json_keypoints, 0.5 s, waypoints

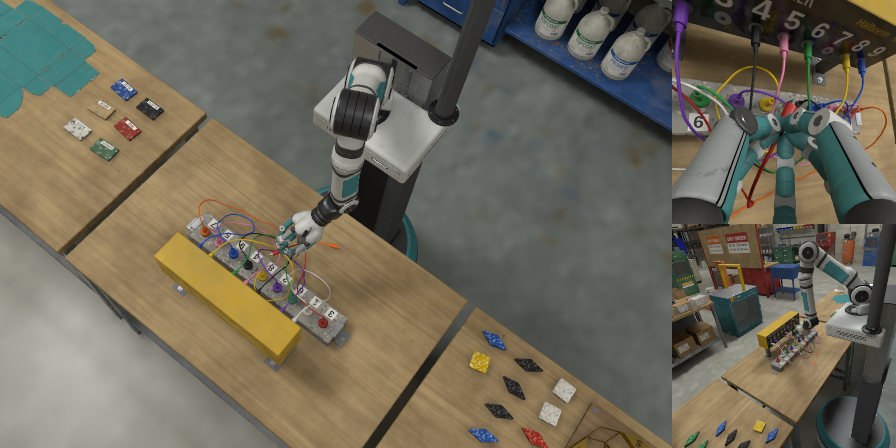R 466 29 212, 65 -33 -68, -63 -74 -24, 6, tips 0 -10 145, 10 -3 145, 6 8 145, -6 11 146, -11 -6 146. Base. Camera 1022 525 1965, -37 -22 -90, -61 79 6
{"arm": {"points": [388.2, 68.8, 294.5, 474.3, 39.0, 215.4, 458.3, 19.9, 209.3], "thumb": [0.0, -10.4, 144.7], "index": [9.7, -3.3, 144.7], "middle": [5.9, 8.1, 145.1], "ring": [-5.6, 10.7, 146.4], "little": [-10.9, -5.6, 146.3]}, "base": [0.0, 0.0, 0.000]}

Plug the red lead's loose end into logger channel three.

{"arm": {"points": [463.0, 91.1, 270.1, 553.0, 99.2, 190.5, 548.4, 80.3, 185.9], "thumb": [0.0, -5.9, 142.3], "index": [2.1, -0.3, 140.4], "middle": [0.8, 1.7, 140.6], "ring": [-0.4, 1.5, 140.7], "little": [-1.3, -0.4, 140.6]}, "base": [0.1, -0.1, 0.000]}
